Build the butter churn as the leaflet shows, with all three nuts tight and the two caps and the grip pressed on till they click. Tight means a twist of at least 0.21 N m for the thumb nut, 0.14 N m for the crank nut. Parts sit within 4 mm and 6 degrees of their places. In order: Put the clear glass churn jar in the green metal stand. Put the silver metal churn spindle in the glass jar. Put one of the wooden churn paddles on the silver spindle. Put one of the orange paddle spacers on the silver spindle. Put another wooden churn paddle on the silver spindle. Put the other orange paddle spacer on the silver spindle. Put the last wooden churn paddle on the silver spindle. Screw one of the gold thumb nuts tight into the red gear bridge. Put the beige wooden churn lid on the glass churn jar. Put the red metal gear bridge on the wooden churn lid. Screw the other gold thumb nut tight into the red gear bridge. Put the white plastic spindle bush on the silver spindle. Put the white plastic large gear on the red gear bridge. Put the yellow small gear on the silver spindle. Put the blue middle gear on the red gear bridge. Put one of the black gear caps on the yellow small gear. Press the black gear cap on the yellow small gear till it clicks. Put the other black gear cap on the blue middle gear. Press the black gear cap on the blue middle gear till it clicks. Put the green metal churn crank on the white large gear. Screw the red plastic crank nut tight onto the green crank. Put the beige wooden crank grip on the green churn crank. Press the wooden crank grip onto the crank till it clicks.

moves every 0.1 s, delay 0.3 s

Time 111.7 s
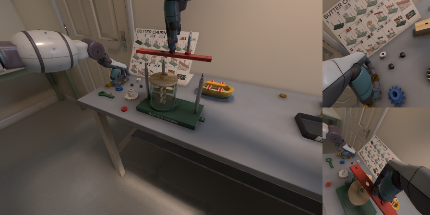C537 R511523363500600499497501600000t521546653i524569655m509555579e603488271 L443592430501600500447500415012t525465633i526422635m509444578e361524316

hold
hold
R501501500501503499500
R500502500503506498500
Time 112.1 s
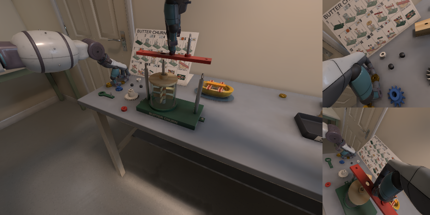C537 R511523363500600500498500600000t521546653i524569655m509555579e604488271 L443592430501600500447500415012t525465633i526422635m509444578e361524316

R498503499504507497500
R498505499503507497500
R499510500502505498500
R500513500
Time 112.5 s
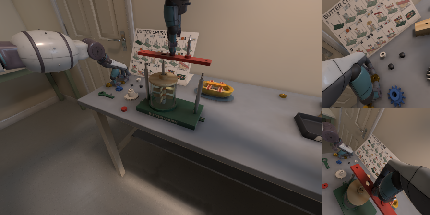C537 R511524363502600502503497600000t522546653i524569655m509555579e603487270 L443592430501600500447500415012t525465633i526422635m509444578e361524316

R501513500e502503500
R501511500e501502500
R500507500
R499502500
